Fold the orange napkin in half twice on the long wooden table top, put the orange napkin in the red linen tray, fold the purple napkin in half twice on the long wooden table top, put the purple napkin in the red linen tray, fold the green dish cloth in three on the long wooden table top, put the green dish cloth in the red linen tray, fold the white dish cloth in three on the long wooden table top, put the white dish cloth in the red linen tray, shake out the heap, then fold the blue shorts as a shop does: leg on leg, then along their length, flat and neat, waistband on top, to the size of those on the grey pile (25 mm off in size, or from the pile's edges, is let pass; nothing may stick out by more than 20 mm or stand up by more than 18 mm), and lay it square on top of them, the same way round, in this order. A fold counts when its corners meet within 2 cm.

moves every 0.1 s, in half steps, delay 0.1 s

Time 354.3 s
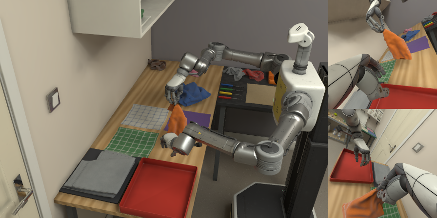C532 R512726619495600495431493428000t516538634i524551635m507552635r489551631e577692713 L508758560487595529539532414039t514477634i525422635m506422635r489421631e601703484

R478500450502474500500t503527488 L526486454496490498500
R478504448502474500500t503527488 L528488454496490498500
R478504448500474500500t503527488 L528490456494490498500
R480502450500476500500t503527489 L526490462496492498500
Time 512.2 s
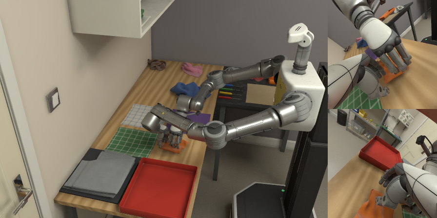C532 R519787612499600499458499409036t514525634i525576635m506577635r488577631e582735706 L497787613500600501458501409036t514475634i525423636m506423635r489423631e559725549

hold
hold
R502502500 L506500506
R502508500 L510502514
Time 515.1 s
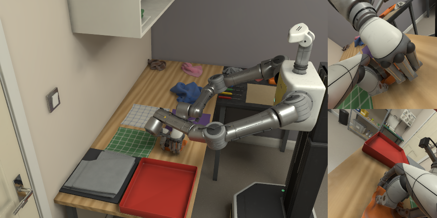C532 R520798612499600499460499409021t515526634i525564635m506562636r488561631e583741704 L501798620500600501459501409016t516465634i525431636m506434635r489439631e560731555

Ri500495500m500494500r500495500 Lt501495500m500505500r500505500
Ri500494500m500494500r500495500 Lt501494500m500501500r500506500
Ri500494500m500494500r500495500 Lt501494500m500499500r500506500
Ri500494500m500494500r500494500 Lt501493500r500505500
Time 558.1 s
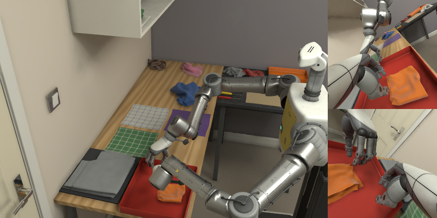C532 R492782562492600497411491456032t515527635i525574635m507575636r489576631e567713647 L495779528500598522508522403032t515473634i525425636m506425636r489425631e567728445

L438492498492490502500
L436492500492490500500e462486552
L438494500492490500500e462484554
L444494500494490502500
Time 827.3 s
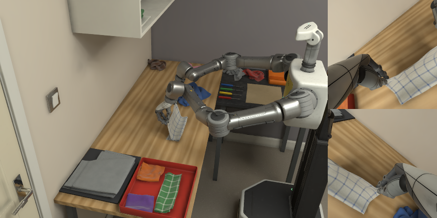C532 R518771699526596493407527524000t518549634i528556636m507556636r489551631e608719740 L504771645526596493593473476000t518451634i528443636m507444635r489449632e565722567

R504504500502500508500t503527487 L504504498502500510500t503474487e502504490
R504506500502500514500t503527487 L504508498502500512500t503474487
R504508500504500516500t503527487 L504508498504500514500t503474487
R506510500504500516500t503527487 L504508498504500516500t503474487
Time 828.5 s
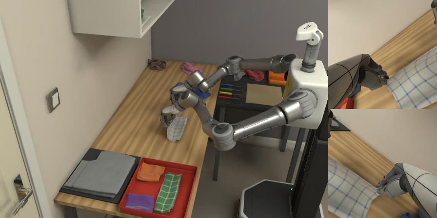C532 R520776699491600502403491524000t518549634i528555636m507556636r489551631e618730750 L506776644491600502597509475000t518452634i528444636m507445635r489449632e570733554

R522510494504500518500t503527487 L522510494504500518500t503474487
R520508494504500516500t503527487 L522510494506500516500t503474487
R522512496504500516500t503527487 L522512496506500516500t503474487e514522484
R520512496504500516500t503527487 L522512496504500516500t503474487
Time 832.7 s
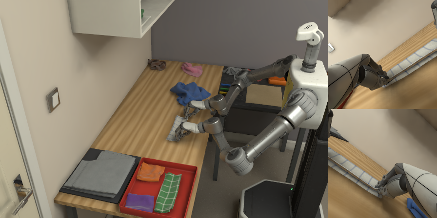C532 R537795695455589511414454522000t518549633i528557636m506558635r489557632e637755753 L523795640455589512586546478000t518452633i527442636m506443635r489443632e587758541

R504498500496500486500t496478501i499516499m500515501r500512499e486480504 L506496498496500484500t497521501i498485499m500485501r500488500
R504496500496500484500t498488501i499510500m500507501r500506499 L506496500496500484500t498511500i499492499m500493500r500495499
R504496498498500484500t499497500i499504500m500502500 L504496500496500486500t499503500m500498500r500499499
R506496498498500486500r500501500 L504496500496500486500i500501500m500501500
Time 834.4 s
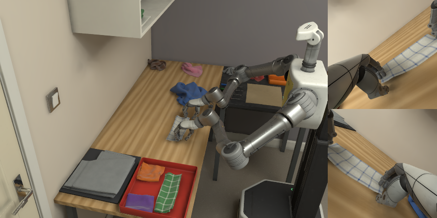C532 R542795693481598505405481524028t515529634i525572635m506572635r489573631e632747754 L528795638482598505595519476027t515471634i525428635m506428635r489427631e582750542

R516490496496500486500 L516490496496500486500
R512482498498500488500 L512482496496500488500
R510474498498500488500 L510474498498500488500
R504472498498500490500 L504472500498500492500
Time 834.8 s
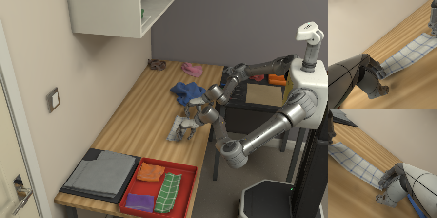C532 R545793693491600502404490524028t515529634i525572635m506572635r489573631e631744755 L531793637491600502596509475027t515471634i525428635m506428635r489427631e580747542

R500474498 L500474500498500494500e484476506
R498476500500500496500e488478502 L498474500
R496474502500500496500 L496474502498500496500
R492474502498500496500 L492476502
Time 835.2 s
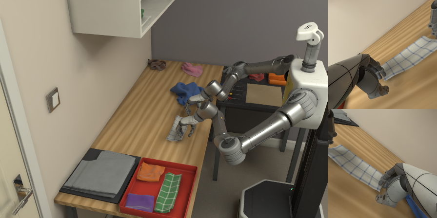C532 R545788693495600502403495524028t515529634i525572635m506572635r489573631e628739756 L531788637495600501597505475027t515471634i525428635m506428635r489427631e577742543

R488476502 L488476504500500496500
R484478504500500496500 L484478502500500496500
R484478504500500496500 L482478504500500496500
R482480504 L482478504
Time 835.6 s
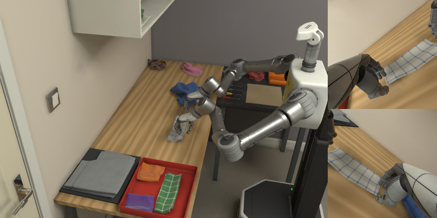C532 R542783693498600501403498525028t515529634i525572635m506572635r489573631e626736755 L528784638498600501597502475027t515471634i525428635m506428635r489427631e575739545

R480480506500500498500 L482480506498500498500
R484486504 L484486504498500498500
R488490502 L488490504
R494492502500500500500 L494494500
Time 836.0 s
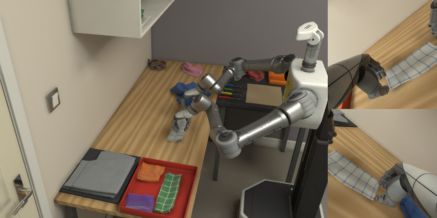C532 R538780695500600501403500525028t515529634i525572635m506572635r489573631e624734754 L524780639500600500597500475027t515471634i525428635m506428635r489427631e574736547

R500494500
hold
hold
R496504498498500500500t500499500i500502500m500502500r500502500 L498502506502500500500t500502500i500497500m500497500r500497500
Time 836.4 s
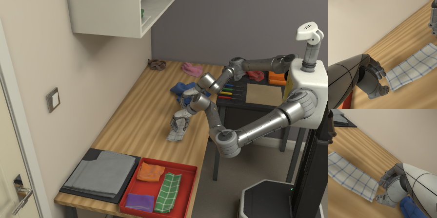C532 R537780695500600500403500525028t515529634i525572635m506572635r489573631e624733754 L523780639500600500597500475027t515471634i525428635m506428635r489427631e573736547

R490508494496500502500t499496500i500504500m500504500r500504500 L494506510504500500500t499504500i500496500m500496500r500496500
R482512492494500502500 L488512514506500498500i500496500
R478516492492500504500 L484518518508500498500m500498500r500498500
R476520494490500504500 L482522520510500500500
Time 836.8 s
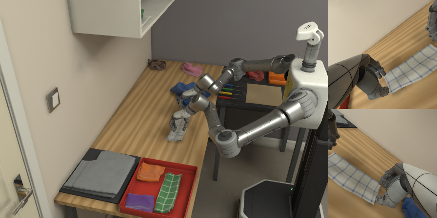C532 R534782693499600497403500524035t514525634i525576635m506576635r489577631e623736752 L521782642501600503597500475035t514475634i525424635m506424635r489424631e574738549

R476526494490500504500 L482526518512500500500
R478528496490500504500e498516490 L482528512512500500500
R480530500492500504500 L482530506510500500500
R482532504 L484532504
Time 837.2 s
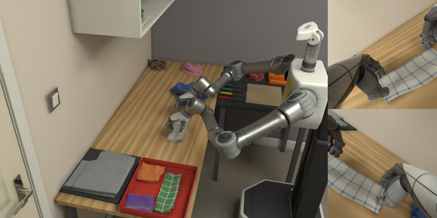C532 R529788692497599490403499524036t514525634i525576635m506576635r489577631e623739750 L517788646502599511597501475036t514475634i525423635m507423635r489423631e575743551

R486534504498500502500 L486534504e502512514
R492534502 L492534504
R496530502 L496530502
R500524500 L500524500
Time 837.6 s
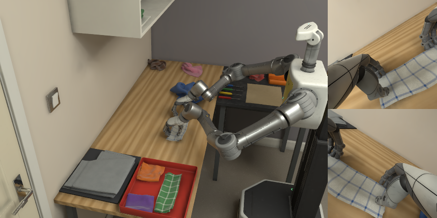C532 R526796693496599489403499524036t514525634i525576635m506576635r489577631e623743748 L514796647502599512597501475036t514475634i525423635m507423635r489423631e576746553

R502518498 L502516498
hold
Rm500501501
L502504500
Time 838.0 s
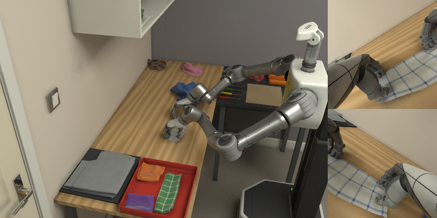C532 R525798693495599489403498524035t514525634i525576635m506576635r489577631e623744747 L514798647501599512597502475035t514475634i525423635m507423635r489423631e576747553

Rm500501501
R504504500m500502501 Lt500501501
R504504498 L504504498m500500501
R508504494 L508504494
R514504488m500502502 L514504488
R522504482 L522504482
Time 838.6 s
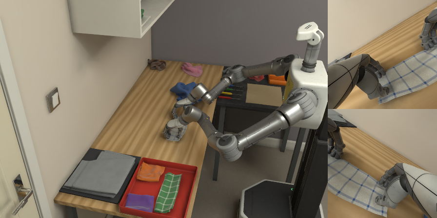C532 R526798692495599489403498524036t514525634i525576635m506577635r489577631e624745747 L514798646501599512597502475034t515474634i525423635m507423635r489423631e577747552

R528504478 L528504476
R534506476m500500501 L532504472t500503500
R536506472 L534506472
R536506472m500499500e504508498 L534506474e512500470
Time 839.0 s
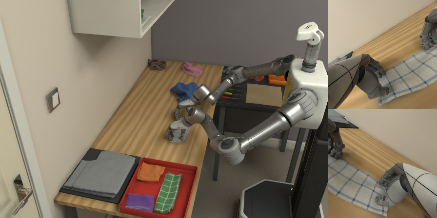C532 R531798688495599489403497524036t514525634i525576635m506578636r489577631e625747748 L520798641501599512597502475035t514474634i525423635m507423635r489423631e580748545

R536506474m500498500e504506500 L536504474
R538506476e506508500 L536504474
R538506476 L538504476t500503500
R538506476 L538504476
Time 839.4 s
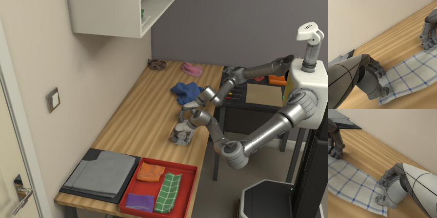C532 R538798683494599489403497524036t514525634i525576635m506577635r489577631e627749748 L527798636501599513597502475035t514475634i525423635m507423635r489423631e582748539

R540506478 L538504476
R540506480m500498501 L538504478
R540506480 L538504480
R540506480 L538504482m499500500
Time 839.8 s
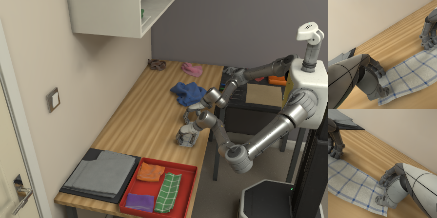C532 R546798678494599489403497524035t514525634i525576635m507577635r489577631e629751748 L534798632501599513597502475036t514475634i525423635m507424635r489423631e586750533

R540506482m500499500e506508500 L540504480t500502501
R540506482e506508502 L540504480
R542506484e508510500 L540504482m500499500
R542506484e510512500 L540504484
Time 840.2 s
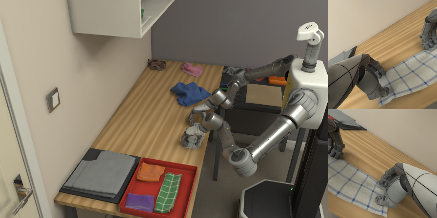C532 R553798674494599489403497524035t514525634i525576635m507576635r489577631e631753748 L542798628501599513597502475035t514475634i525423635m506424635r489423631e589751528

R542506486 L542504484
R540506486 L538504486
R534506488m500500501 L534504488e510500488
R528506492 L528504490
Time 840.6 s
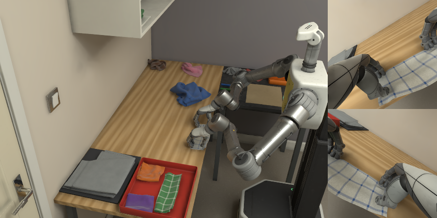C532 R561798671495599489403497524035t514525634i525576635m507576635r489577631e633756748 L549798625501599513597502475035t514474634i525423635m506423635r489423631e592751525

R520506494 L520504494m501500501
R512506498 Lt499504500
hold
hold
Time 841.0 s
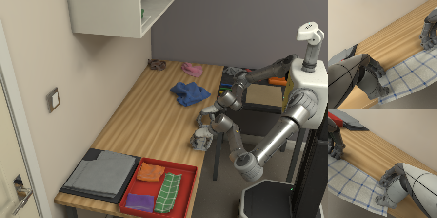C532 R564798670495599489403497524035t514525634i525576635m507576635r489577631e633756748 L552798624501599512597502475036t514475634i525423635m507424635r489423631e593751524

hold
Lm500500501
Rm499500501
Lt500502501
Lm499499501
hold
R504502502 L504500498
R504496502500500500500 L504494498500500502500m500499500
R504486502500500502500 L502486500t500501500
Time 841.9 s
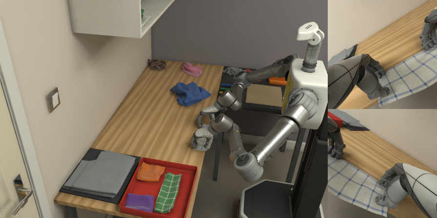C532 R564798670495599489403498524035t514525634i525576635m506577636r489577631e633756748 L552798624501599512597502475036t514476635i525423635m506424636r489423631e593751523

R504476500500500504500 L502476500502500504500m500499500
R506472500504502510500 L506472498500498510500t500498499
R510474500508502514500m501500499 L508474496498498518500
R516478502512502516500e496496500 L512476492498498520500
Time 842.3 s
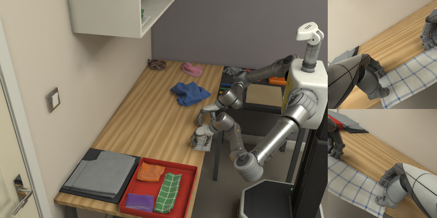C532 R564793670490599491403492525035t514525634i525576635m506576636r489577631e633756748 L553793623496599513597507476037t514476634i525423635m506423636r489423631e594751523

R520480506514502518500 L516480486498498522500
R524482508514502518500 L520484482496498522500
R528486508514502518500 L522486482496500522500
R530490506512502518500 L524490484496500522500e518510490
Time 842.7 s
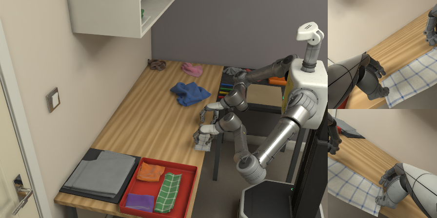C532 R568789672477597501406477524035t514525634i525576635m507576635r489577631e634757748 L555789620480597511595522477036t514475634i525423635m506423636r489423631e598754520

R528494502512502518500 L524494486496498524500e518514492
R526500498512500520500 L524500488498498524500e522520494
R526502496510500520500 L524502492502500522500
R528504496506500522500 L526504494504500522500
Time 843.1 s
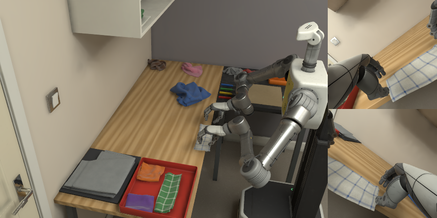C532 R573788672463592509410462522035t514525634i525576635m507576635r489577631e636760747 L559788617463592509590538477036t514475634i525423635m506423636r489423631e603757518

R528504496504500522500 L526504494506500522500
R526508496504500520500 L526508494506500520500
R522508494506500518500e508514494 L524510496504500518500
R518508494504500516500e504510494 L522510498504500516500
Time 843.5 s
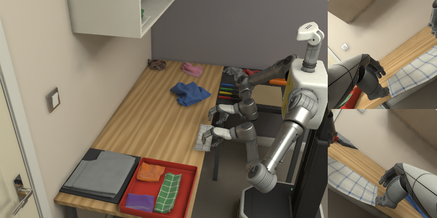C532 R578789672449585513417448521035t514525634i525576635m507576635r489577631e639764746 L564789616450585513583552479036t514475634i525423635m506423636r489423631e610762516

R516508496502500512500 L518506498504500512500
R512506498502500506500 L510504498502500508500
hold
L502500502
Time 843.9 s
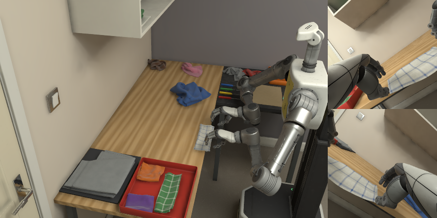C532 R580790671443581514422441520035t514525634i525576635m507576635r489577631e640766745 L566790615443581514578559480036t514475634i525423635m506423636r489423631e613764515

hold
hold
hold
R504502500500500504500t500498500i500502500m500502500r500502500 L506502498500500504500t500502500i500498500m500498499r500497500
R506508500502500508500t499495500i500506500m500505500r500505500e518516496 L508508498502500508500t499506500i500494500m500494499r500494500
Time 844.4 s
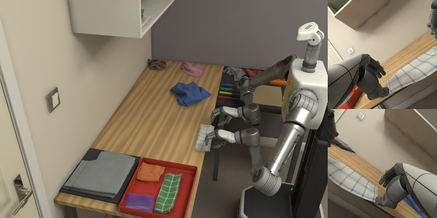C532 R580790671443581514422441520035t514525634i525576635m507576635r489577631e640766745 L566790616443581514578559480036t514475634i525423635m506423636r489423631e613764515

R508514498504500514500t499494500i500506500m500506500r500506500e528526494 L508514498504500512500i500494500m500494500r500494500
R508518498504500518500e528526492 L508518498504500516500
R508522498504500520500e522522494 L508520500504500520500
R508524498504500520500e528524492 L506522500506500522500
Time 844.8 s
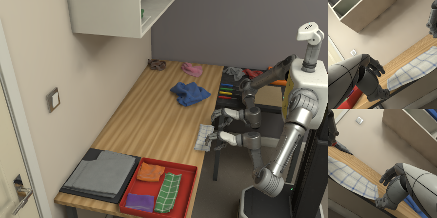C532 R581793670435574517428433518047t513519634i525582635m507583635r489583631e646771743 L567793615435574516572567482048t513481634i525417635m506417635r489417631e617767515

R508524500504500522500e536528492 L506524500506500522500
R506522500506500522500e528524492 L506524500506500522500
R504524500506500522500e514516492 L504524500504500522500
R500524502504500522500 L500524500504500520500
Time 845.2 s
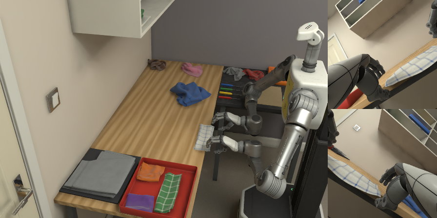C532 R582798670424562520440422515048t513519634i525583635m507583635r489583631e651776741 L568798615424562519560579485048t513481634i525417635m506417635r489416631e620770517

R496524502504500522500 L496524502506500520500
R494522502506500522500 L494522502506500522500e494512518
R490516504506500520500 L490516502504500520500
R488510504504500518500 L488508504504500518500
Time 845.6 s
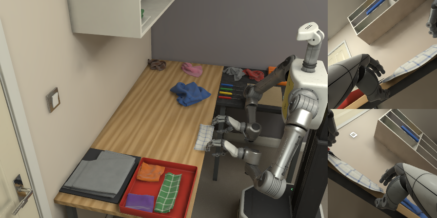C532 R580802671415548522453412512048t513519634i525583635m507583635r489583631e651778738 L566802615415548521547588488048t513481634i525417635m506417635r489416631e620773520

R486502504502498514500 L486502506504500514500
R484498504502498510500 L484500506502500510500
R484498506502500508500 L484498504502500508500
R488498504 L488496502
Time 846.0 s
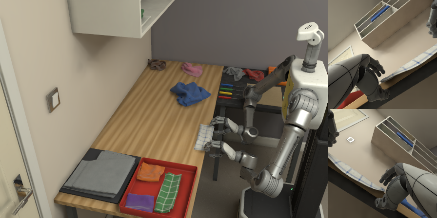C532 R576803672411539522462408509048t513519634i525583635m507583635r489583631e650778737 L563803617411539522538592491048t513481634i525417635m506417635r489416631e618774523

R496496502500500502500 L494496500500500502500
hold
hold
hold
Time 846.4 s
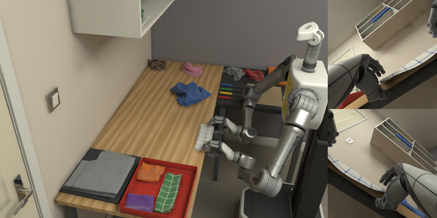C532 R575802672410538522463407509048t513519634i525583635m507583635r489583631e649778737 L561802617410538522537593491048t513481634i525417635m506417635r489416631e618774523

hold
hold
L502498502
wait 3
Rt501506500i500496500m500497500r500497500 Lt501496500i500503500m500504500r500503500
Rt501507500i500495500m500495500r500495500 Lt501494500i500505500m500505500r500505500
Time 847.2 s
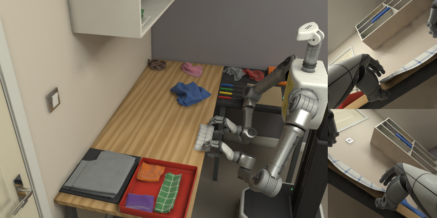C532 R575802672410538522463407509046t514520634i525582635m507582635r489583631e649778737 L561802617410538522537593491047t514480634i525418635m506418636r489417631e618774523

Ri500495500 Lm500505500r500505500
Rt501505500i500495500m500495500r500495500 Lt501496500i500505500m500505500r500505500
Rt501504500i500495500m500495500r500495500 Lt500497500i500504500m500505500r500505500
Rt501504500i500495500m500495500r500495500 Lt500497500i500504500m500505500r500505500
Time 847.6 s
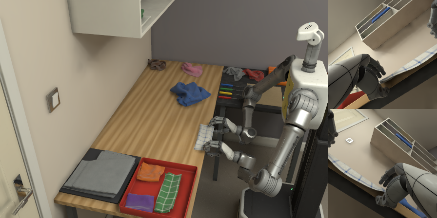C532 R575802672410538522463407509032t515527634i525575635m507576635r489576631e649778737 L561802617410538522537593491034t515474634i525424635m506425636r489424631e618774523

Rt501504500i500495500m500495500r500495500 Lt500497500i500504500m500505500r500505500
Rt501504500i500495500m500495500r500495500 Lt501497500i500504500m500505500r500505500
Rt501504500i500495500m500495500r500495500 Lt501496500i500504500m500505500r500505500
Rt501504500i500495500m500495500r500495500 Li500505500m500505500r500505500
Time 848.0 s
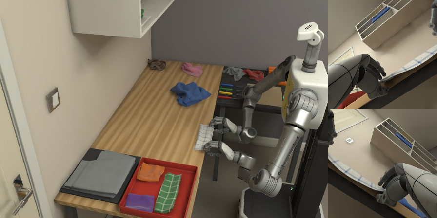C532 R575802672410538522463407509021t515532634i525569636m507569635r489570631e649778737 L561802617410538522537593491025t515471634i525429635m506431636r489430631e618774523

Rt501504500i500494500m500495500r500495500 Lt501496500i500504500m500505500r500505500
Rt501504500i500494500m500495500r500495500 Lt501496500i500505500m500506500r500505500
Rt501504500i500494500m500495500r500495500 Li500505500m500506500r500505500
Rt501504500i500494500m500495500r500495500 Lt501496500i500505500m500506499r500505500
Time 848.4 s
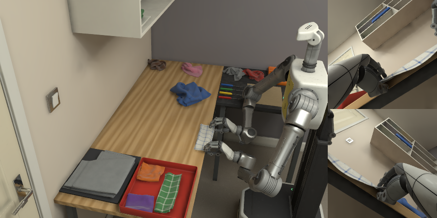C532 R575802672410538522464407509011t516536635i525563636m507564636r489564631e649778737 L561802617410538522537593491014t516466634i525435635m506437636r489436631e618774523

Rt501505500i500493500m500494500r500495500 Lt501496500i500505500m500507499r500505500
Rt501506500i499491499m500493499r500495500 Li500505500m500507499r500505500
R500500500t501508499i499496498m499492498r500495500 Lt501496500i500505500m500502499r500505500
Rt501503499m499494498r500495500 Lt501496500i500506499r500505500
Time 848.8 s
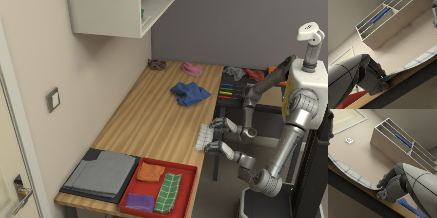C532 R575802672410537522464407509009t516536636i526561637m507562637r489557631e649778737 L561802617410537522536593491007t516462634i525439636m506439637r489443632e618774523

Rt502516495i497487496m499493497r500494500 Li500507499r500506500
Rt503526490i496481494m499490495 Lt501496500i499503499
Rt504534486i495477491m499487494 Lt501495500i499503499
Rt503527488 L500502502
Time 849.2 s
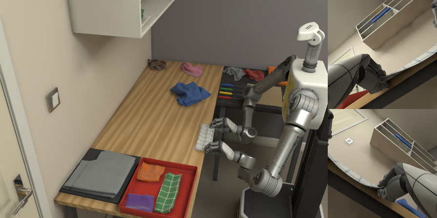C532 R575801672410537522464407509000t518544633i526559637m506561637r489552631e649778737 L561802617410537523536593491005t517459635i526439637m506438636r489448632e618774523

Rt503526488 Lt501494500
Rt503525488 Lt501494500
Rt503525489 Lt501493500
Rt503525489 Lt501492498i499507498m500503499r500499500
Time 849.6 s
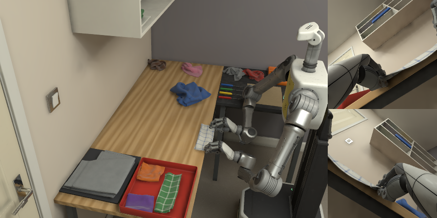C532 R575801672410537522464407509000t518545633i528558637m506561637r489551631e649778737 L561802617410537523536593491002t517457636i526439637m506438636r489449632e618774523

Rt503525489 Lt502481492i497514495m500507497
Rt503525488 Lt504471487i496520493m500511496r500500499
Rt503525488 Lt504469485i495522491m499512495r500501500
Rt503525488 L500500500t504470486m499511495
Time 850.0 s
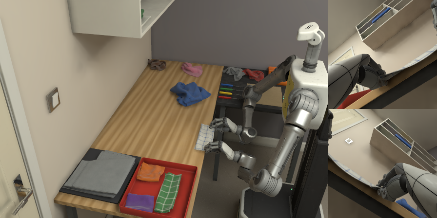C532 R575801672410537522464407509000t518545633i529558637m506561637r489551631e649778737 L561802617410537523536593491000t518454635i524439637m507439636r489448631e618774523

R500504502t503525488 Lt504470486
Rt503525488 Lt504470486
Rt503525488 L500500500t504470486
R500502502t503525489 L500500500500500500500t504470486
Rt503525489 Lt504470486
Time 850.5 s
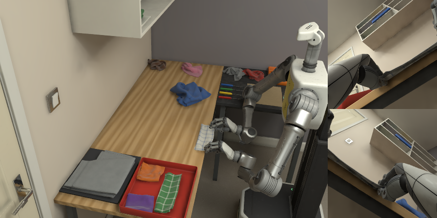C532 R575801672410537522464407509000t518545633i529558637m506561637r489551631e649778738 L561801617410537523536593491000t518454635i518438637m506440636r489449631e617774523

Rt503525489 L500500498t504470486
R500502500t503525488 L500498498t504470486
R500500500t503525488 L500498500t504470486
Rt503525488e510506500 Lt504470486
